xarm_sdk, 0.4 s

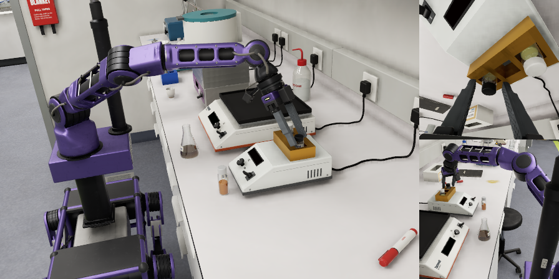R 456 621 133, 39 31 -87, -64 77 -2, 45. Camera 1366 238 615, -89 15 -44, 20 98 -9
arm.set_servo_cartesian([455.7, 620.7, 132.5, -179.0, 30.0, -140.0])
arm.set_gripper_position(480)

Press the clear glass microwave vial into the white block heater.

arm.set_servo_cartesian([434.2, 574.8, 171.3, -179.0, 30.1, -141.1])
